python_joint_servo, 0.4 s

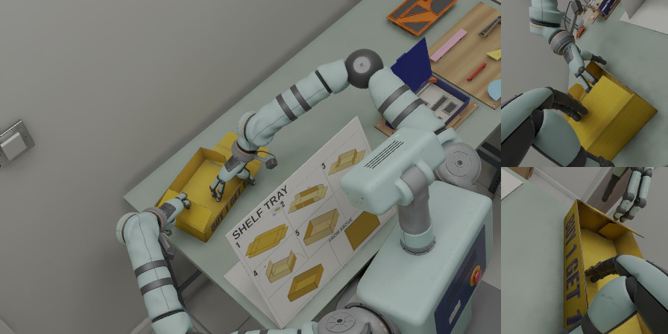R joints 118 46 -108 89 128 -39 8, 571 -19 869, -12 -3 -99, 54 84 -9, 81, tips 14 -7 103, 18 90 104, 3 91 105. L joints 77 55 -41 78 132 -83 -33, 618 150 924, 15 -18 -97, -6 98 -19, 66, tips 13 0 104, 18 -78 105, 3 -78 105. Torso joints 149. Base. Camera -54 661 2340, 36 -43 -83, -82 -57 -6
right.servo_j([2.064, 0.811, -1.880, 1.550, 2.242, -0.684, 0.145])
right.gripper.move(0.081)
right.move_thumb(0.014, -0.007, 0.103)
right.move_index(0.018, 0.090, 0.104)
right.move_middle(0.003, 0.091, 0.105)
left.servo_j([1.336, 0.958, -0.710, 1.367, 2.312, -1.445, -0.568])
left.gripper.move(0.066)
left.move_thumb(0.013, 0.000, 0.104)
left.move_index(0.018, -0.078, 0.105)
left.move_middle(0.003, -0.078, 0.105)
torso.move(0.149)
base.move(0.000, 0.000, 0.000)

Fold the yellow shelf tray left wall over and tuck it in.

right.servo_j([2.053, 0.789, -1.883, 1.522, 2.273, -0.729, 0.142])
right.move_thumb(0.013, -0.007, 0.104)
right.move_middle(0.003, 0.084, 0.107)
left.servo_j([1.331, 0.954, -0.707, 1.365, 2.308, -1.440, -0.575])
left.gripper.move(0.065)
left.move_thumb(0.013, -0.002, 0.104)
left.move_index(0.018, -0.077, 0.105)
left.move_middle(0.003, -0.077, 0.105)
